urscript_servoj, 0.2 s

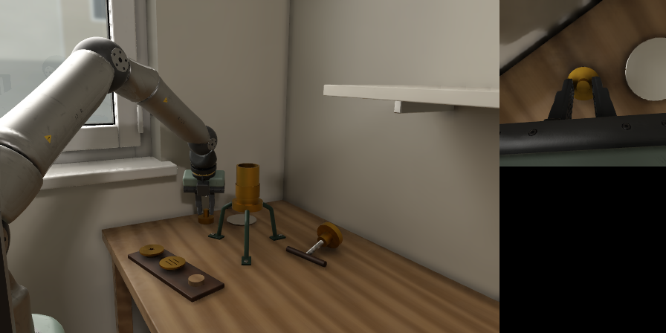R joints 41 52 -17 75 30 41 140, 503 -522 38, 27 -15 -95, -49 -87 0, 22. Torso joints 531. Base. Camera -499 -80 411, 84 -49 -22, -50 -86 2
servoj([0.7078, 0.9114, -0.2940, 1.3064, 0.5282, 0.7077, 2.4370])
rq_move(205)
set_torso([0.531])
set_base([0.000, 0.000, 0.0000])

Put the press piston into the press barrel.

servoj([0.7074, 0.9108, -0.2948, 1.3056, 0.5276, 0.7096, 2.4378])
rq_move(255)
